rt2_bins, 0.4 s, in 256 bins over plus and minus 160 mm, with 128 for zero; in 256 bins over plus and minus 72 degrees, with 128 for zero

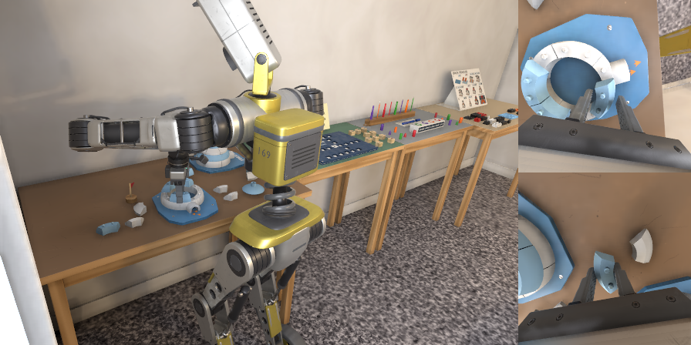R 484 -20 37, 0 0 -100, 96 -27 0, 32. L 300 116 58, 0 0 -100, -78 62 0, 44. Base. Camera -666 698 701, 64 -63 -44, -69 -73 5

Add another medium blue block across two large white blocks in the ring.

0 81 147 174 128 128 147 194 136 173 158 128 128 139 131 128 128 128
